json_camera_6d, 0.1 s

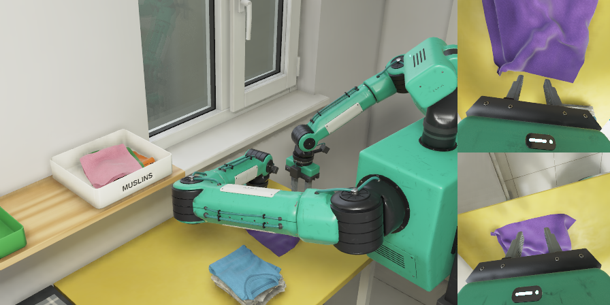R 244 135 1921, 0 87 49, 67 36 -65, 44. L 84 211 1784, -1 87 49, 66 37 -65, 44. Base. Camera 1907, 0 -87 -49
{"right": {"position": [0.244, 0.135, 1.921], "rotation": [0.742, -0.326, 0.585, 0.670, 0.362, -0.648], "gripper": 0.044}, "left": {"position": [0.084, 0.211, 1.784], "rotation": [0.749, -0.320, 0.580, 0.662, 0.370, -0.652], "gripper": 0.044}, "base": [0.000, 0.000, 0.000]}

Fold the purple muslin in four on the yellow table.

{"right": {"position": [0.243, 0.142, 1.926], "rotation": [0.737, -0.335, 0.587, 0.676, 0.361, -0.642], "gripper": 0.044}, "left": {"position": [0.084, 0.217, 1.790], "rotation": [0.755, -0.317, 0.574, 0.656, 0.372, -0.657], "gripper": 0.044}, "base": [0.000, 0.000, 0.000]}
